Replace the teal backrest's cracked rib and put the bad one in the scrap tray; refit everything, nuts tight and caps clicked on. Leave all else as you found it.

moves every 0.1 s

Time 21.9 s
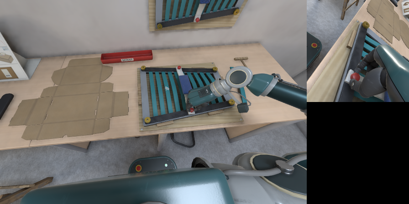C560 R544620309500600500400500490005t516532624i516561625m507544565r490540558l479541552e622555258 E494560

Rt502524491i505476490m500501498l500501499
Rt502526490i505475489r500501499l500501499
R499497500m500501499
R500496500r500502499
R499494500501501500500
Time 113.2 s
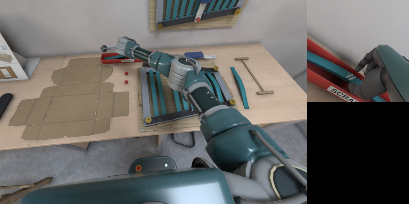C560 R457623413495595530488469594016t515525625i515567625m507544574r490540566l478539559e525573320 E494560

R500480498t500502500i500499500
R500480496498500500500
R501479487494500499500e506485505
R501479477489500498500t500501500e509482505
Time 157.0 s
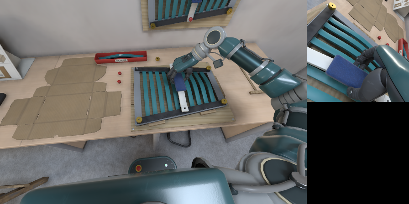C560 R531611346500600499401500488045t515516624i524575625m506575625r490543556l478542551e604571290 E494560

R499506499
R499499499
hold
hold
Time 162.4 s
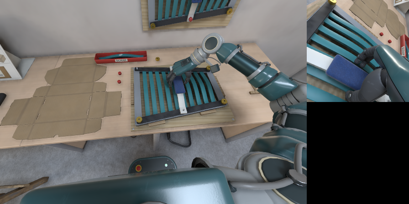C560 R531616346501600499400501491062t514508625i524584626m506584625r490541559l478541553e604573289 E494560

Rr500500504l501499503
Rr500500503l500500503
Rr500500502l500500502
Rr500500502
Rr500500502
Rr500500502l501500501
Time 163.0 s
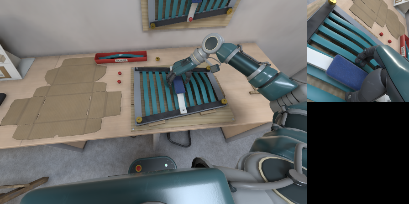C560 R531616346501600499400501491067t514505625i524587626m506587625r490540565l479540558e604573289 E494560

hold
hold
R499484499l500499501
R499470499
R500474499
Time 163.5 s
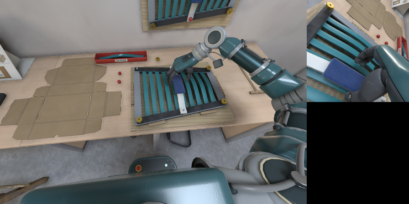C560 R531609346501600499400501491067t514505625i524587626m506587625r490540566l478539560e604571290 E494560

R499489498
hold
R499500499
hold
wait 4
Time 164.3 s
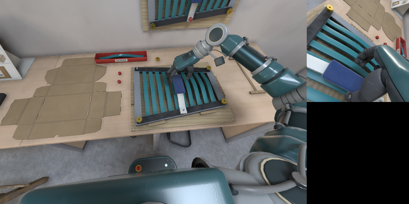C560 R531608346501600499400501491067t514505625i524587626m506587625r490540566l478539560e604570290 E494560

Ri499502500
Rt501496500i498506500m499490498
Rt501490500i495512500m499466480
Rt500485499i493515499m500460462
Rt500487499i494511498m501472458
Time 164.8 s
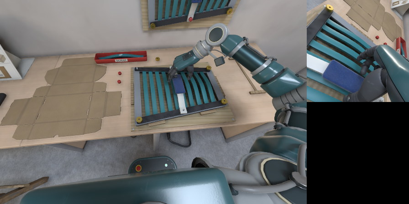C560 R531608346501600499400501491066t515498625i520597626m505562613r490540566l478539560e604570290 E494560

Ri496506498
Rt500497499m501497490
Rm500499494
hold
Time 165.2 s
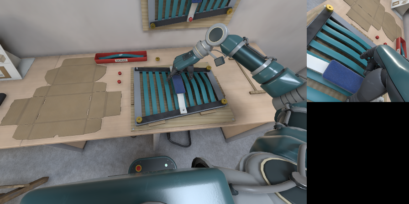C560 R531608346501600499400501491071t515488623i515606624m506543578r490540566l478539560e604570290 E494560

R501499500t500507501i500492502
R511496507500505500500t500513502i500486502
R523492515500511500500t500516501i500484501
R535492523501516500500t500513500i500488500
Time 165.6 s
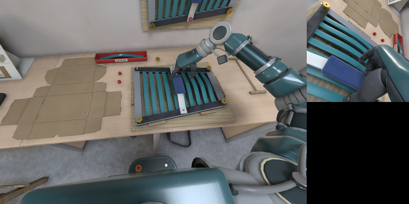C560 R536607349501600499400501498053t515500625i515592626m506543575r490540566l478539560e606569289 E494560

R542496528501519500500t500511500i500489500e510491489
R546500530500521500500t500507500i500489500e509492490
R546501530500521500500t500506500i500495500e507494491
R545502530501521500500t500504500i500496500
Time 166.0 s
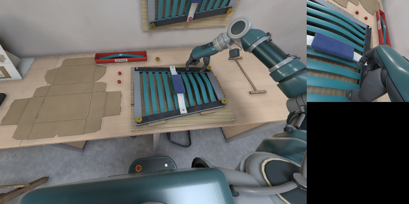C560 R552606359500600499402500522036t515511624i515580625m506543575r490540566l478539560e609566285 E494560

R545503530501521499500t500503500
R544505530500521499500t500503500
R543506529500520500500t500502500i500497500
R537509525501517500500t501508499i501490499m500500498r500500498l501501499
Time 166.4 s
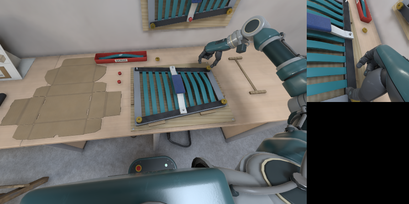C560 R570608372500600499413500549031t515515624i515578625m506543575r490540566l478539560e609566285 E494560

R530512519501514499500t500501500i500499500m500501500r500499500l501500500
R517515511501508499500i500503500r500500501
R505516504m500500501r500500501
R499516500
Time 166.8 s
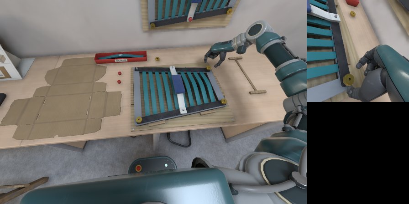C560 R581614379500600500422500563029t515517624i515576625m506544574r490540566l479539560e608568286 E494560

R498514498
R499511498
R499508498
R499505499
